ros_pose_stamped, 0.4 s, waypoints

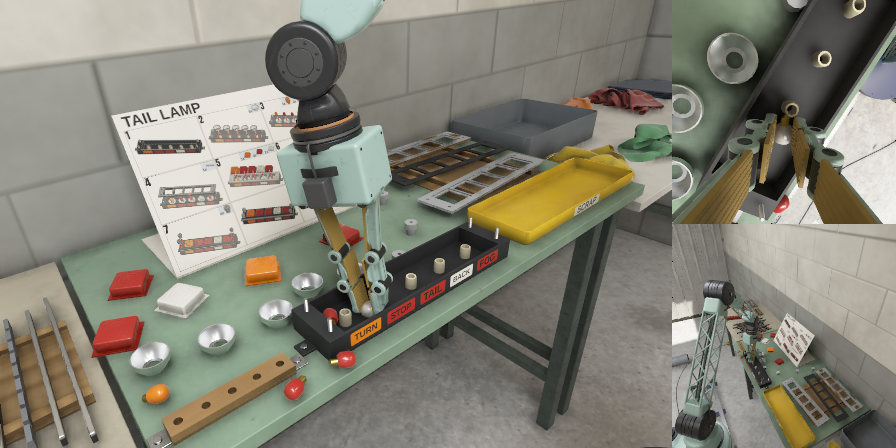R 685 74 35, -19 3 -98, -94 28 19, 20. Base. Camera 606 619 444, 19 -86 -46, -98 -19 -5
pose: {position: {x: 0.6854, y: 0.0738, z: 0.0352}, orientation: {x: 0.598, y: -0.796, z: -0.070, w: 0.070}}
gripper: {position: 0.0198}
base: {forward: 0.0000, left: 0.0000, turn_left: 0.000}

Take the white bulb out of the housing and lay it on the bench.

pose: {position: {x: 0.6933, y: 0.0690, z: 0.0730}, orientation: {x: 0.599, y: -0.795, z: -0.069, w: 0.070}}
gripper: {position: 0.0154}
base: {forward: -0.0003, left: -0.0003, turn_left: 0.000}
